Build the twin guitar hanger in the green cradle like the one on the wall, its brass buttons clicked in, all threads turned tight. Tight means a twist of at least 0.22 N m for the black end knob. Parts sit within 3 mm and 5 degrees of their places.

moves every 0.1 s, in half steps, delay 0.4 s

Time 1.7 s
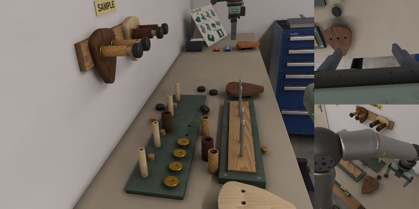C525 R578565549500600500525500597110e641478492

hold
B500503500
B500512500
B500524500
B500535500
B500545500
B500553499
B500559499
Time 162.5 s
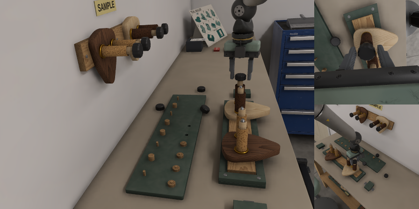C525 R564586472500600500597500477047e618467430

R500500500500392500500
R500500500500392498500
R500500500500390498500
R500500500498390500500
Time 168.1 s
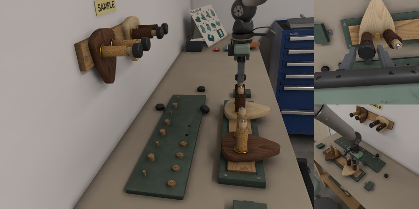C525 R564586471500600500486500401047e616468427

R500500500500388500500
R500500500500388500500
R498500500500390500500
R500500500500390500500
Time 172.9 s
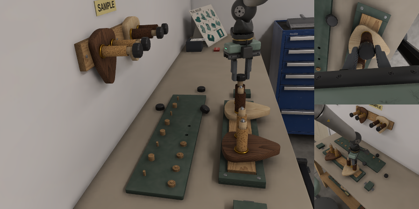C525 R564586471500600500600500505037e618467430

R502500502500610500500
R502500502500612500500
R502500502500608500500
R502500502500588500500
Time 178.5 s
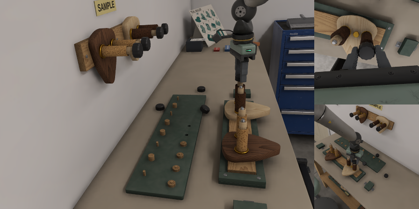C525 R564586471500600500512500599037e620468433

R500500502500612500500
R500500502500610500500
R500502502500610500500
R500502502500612500500
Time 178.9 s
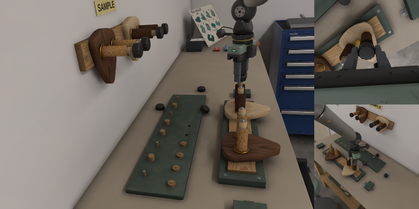C525 R564587471500600500583500556037e619468432

R500502502500612500500
R500502502500612500500
R502502502500612500500
R502502502500610500500
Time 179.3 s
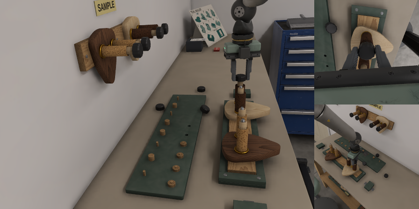C525 R564587471500600500597500474037e617468430

R502502502500610500500
R502502502500608500500
R502500502500590500500
R502500502500566500500
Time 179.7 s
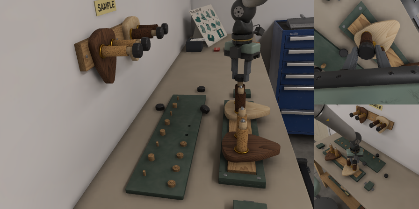C525 R564587471500600500544500410037e615468428

R502500502500536500500
hold
hold
R502500502500478500510
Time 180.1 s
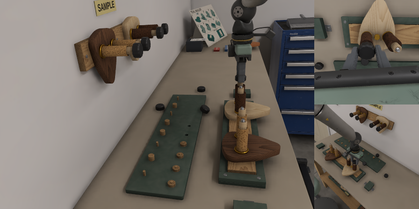C525 R564587471500600500472500404037e614468426

R502500502500452500500
R500500500500422500500e510500512
R498502498500396500500
R500500500500386500500
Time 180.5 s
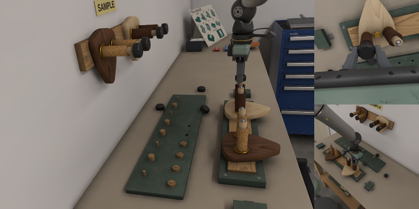C525 R564587471500600500463500407037e614468426

R500500500500384500500
R500500500500386500500
R500500500500386500500
R500500500500384500500
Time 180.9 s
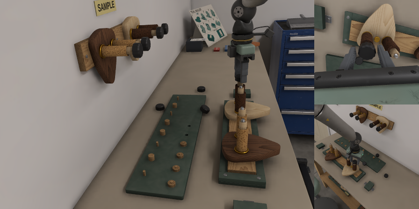C525 R564587472500600500529500404047e616468428

R500500500500384500500
R500500500500386500500
R500500500500386500500
R500500500500386500500
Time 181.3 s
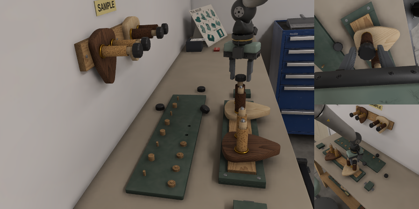C525 R564587472500600500587500451047e617468429

R500500500500384500500
R500500500500384498500
R500500500500386498500e510502516
R500502500500384500500
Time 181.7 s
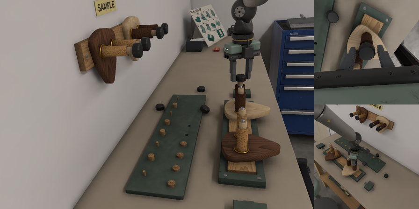C525 R564587471500600500589500546047e619468432

R502500500498384500500
R500500498500386500500
R500500500500390500500
R500500500500408500500
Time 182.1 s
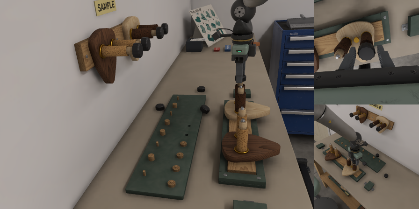C525 R564587471500600500520500598047e621468435

R500500500500438500483
R500500500500486500500
R500500500500534500500
R500500500500574500500
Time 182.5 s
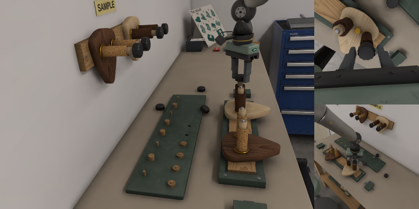C525 R564587471500600500447500585047e622468436

R500500500500602500500
R500500500500612500500
R500500502500614500490
R500500502500614500500
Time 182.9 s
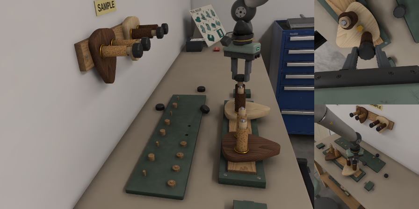C525 R564587471500600500441500581037e622468436

R500500502500612500500
R500500502500612500500
R500500502500614500500
R500500502500614500500e496500496
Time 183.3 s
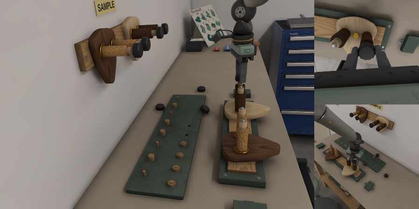C525 R564587471500600500522500597037e620468433

R500500502500614500500
R500500502500614500500
R500500502500616498500
R500500502500616498500
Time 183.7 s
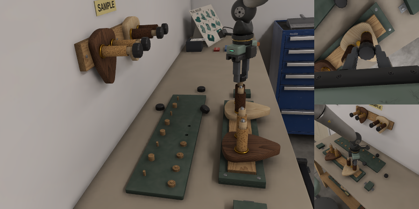C525 R564587471500600500589500546037e618468431

R500500500502616500500
R500500502502616500500
R500500502500614500500
R500500502500596500500
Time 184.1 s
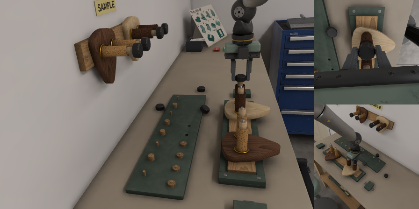C525 R564587471500600499593500463037e617468430

R498500500500570500500
R498500500500542500500
hold
hold
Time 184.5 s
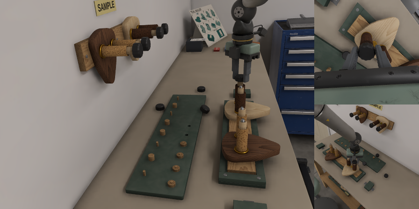C525 R564587471500600500536500407038e615468427

R500500502500530500500
R500500502500552500500
R498500500500540500500
hold
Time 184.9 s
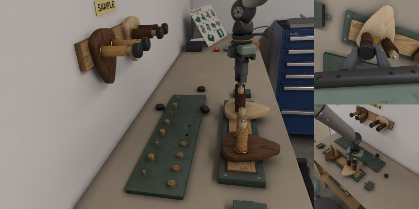C525 R564587471500600500513500401037e615468427

hold
R500500502500502500513
hold
hold
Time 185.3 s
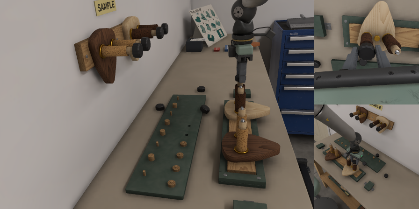C525 R564587471500600499488500401037e614468426

hold
hold
hold
R500478500
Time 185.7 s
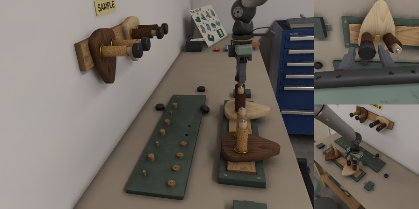C525 R564587471500600500487500401050e614468426

R498460502500494500500
R496466510498470500500
R492482522496442498500
R490492534494418498500
R487494542494406498500e485512540
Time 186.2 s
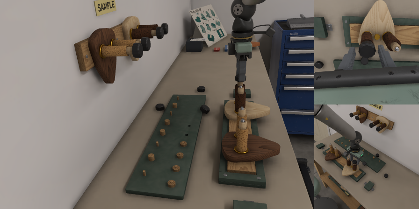C525 R564582472500600500488500401050e617467425

R485498546494402500500e483514544
R485504548494400502500
R483510546494400504500
R483514548494402504500
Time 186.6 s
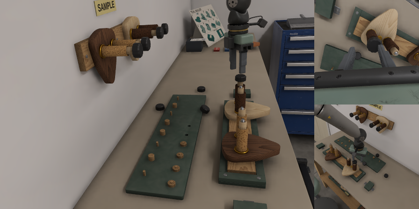C525 R562579478503600497544496410050e614469430

R483518548496402504500
R481522548496400506500
R481526548496400506500
R483528550498400506500
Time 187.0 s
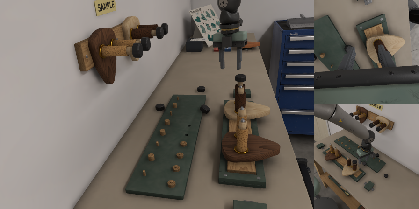C525 R558581489504600494594494466050e610473440

R481528548498402508500e501530556
R481528548498402508500
R481530548498400506500
R481532546500400506500
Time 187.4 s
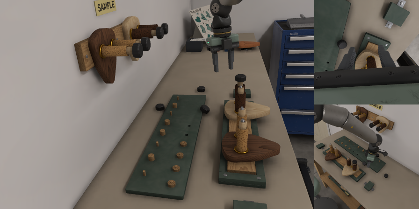C525 R554587500504600495591498541050e607479451

R481532548500402506500
R481532548500400506500
R481532548500400504500
R483532548500400504500
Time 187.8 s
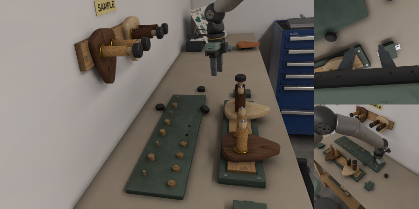C525 R550593510503600496538503593050e607487464

R481532546500402504500e509554552
R481532546500402504500
R481532546502400504500
R483532546502402504500
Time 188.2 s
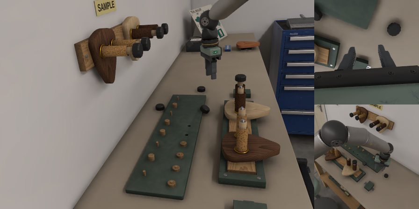C525 R546601521502600497463504593050e607497476

R483532542502404504500
R485530540502410502500
R490522528502432502500
R492514516500454502500
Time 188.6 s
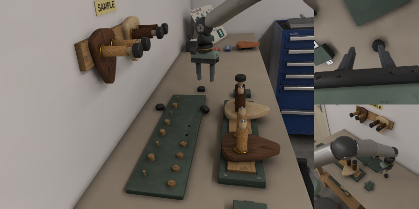C525 R542608531501600499409502542050e608510486

R498506506500476500500
R500502502
R500500500
hold
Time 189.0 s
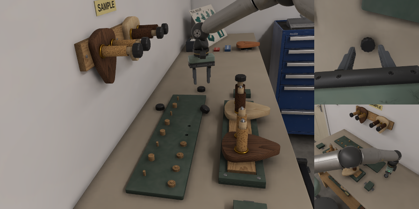C525 R539613537500600499401500489050e608519491

R500504500
R500518498
R498536496
R498540498
R498532500
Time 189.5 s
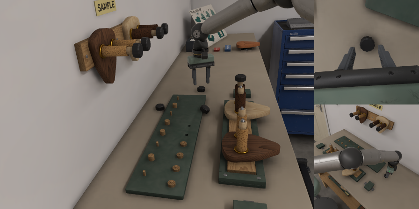C525 R539613538500600500401500486050e608520491

R500516500
hold
hold
R500500500500500502460
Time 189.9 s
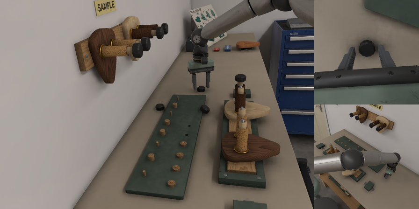C525 R539620537501600500401501486050e606523492

R500500500500500502460
R500500498500500500460
R500500498500500500490
R500500500500500500490
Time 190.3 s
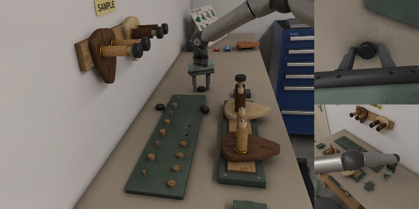C525 R539621537500600500401500486048e607524492

R500500502500500500490
hold
hold
hold
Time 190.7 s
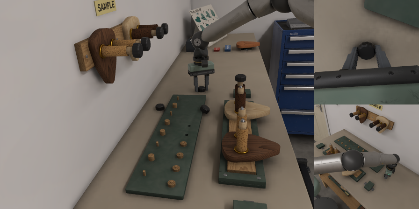C525 R539621537500600500401500486037e607523492

hold
R500494498
R500486496
R504472478500494498500
R509458454500490498500
R513446434502486498500
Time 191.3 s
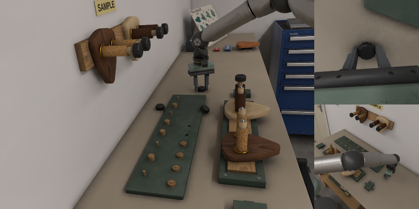C525 R539621537500600500401500486037e607523492

R517440422500484498500e530428470
R517440418500484498500e532430466
R515442418500484498500
R515442416498482496500
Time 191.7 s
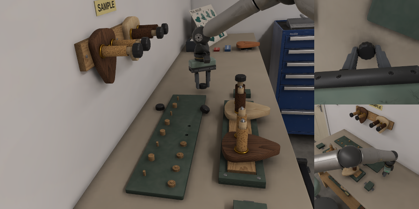C525 R541612528501600501402501479037e610512488

R517442414498484496500
R517442414500484498500
R517444414500484498500
R519446414498484498500
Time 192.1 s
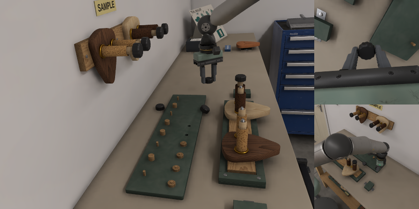C525 R544599510502600501406503467037e616497479

R519450412498484498500
R523456410498484498500
R525464408498486498500
R529476406498486500500e529462442
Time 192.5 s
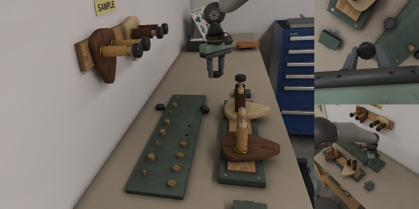C525 R549587491503600502411504456037e622484467

R531488404498486502500
R535504410496488504500
R533514418496490504500
R527516440496492504500
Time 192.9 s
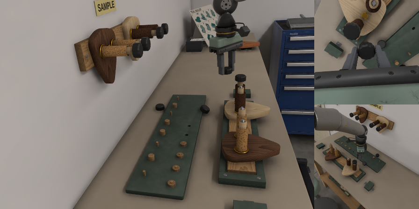C525 R554579470504600502416504445037e628474453

R517512462
R508506482498498502500
hold
hold
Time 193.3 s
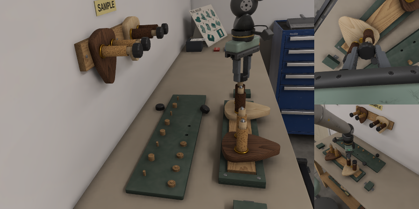C525 R561581454501600501421502439037e632469443

hold
R492500512
R484502520
R484510520
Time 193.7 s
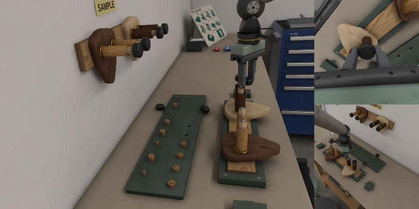C525 R563582450500600500421500438037e633468440

R490514514502500502500
R496512506
R500508500
R500508500
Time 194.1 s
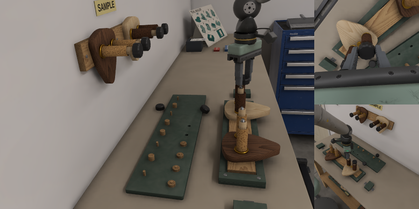C525 R560583454500600499421500438037e632469444

R500506500
R500504500
hold
hold
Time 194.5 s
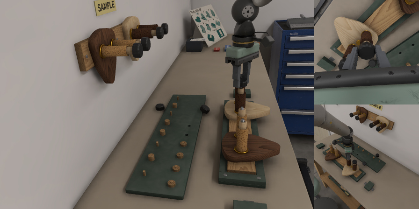C525 R560585454499600500421500438037e630470446

R500500500500520500500
R500500500500546500500
R500500500500576500500
R500500500500598500500
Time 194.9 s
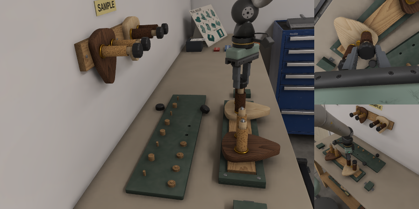C525 R560585454499600500421500438037e630470446

R502500500500606500500
R502500500500610500500
R502500500500610500500
R502500500500610500500
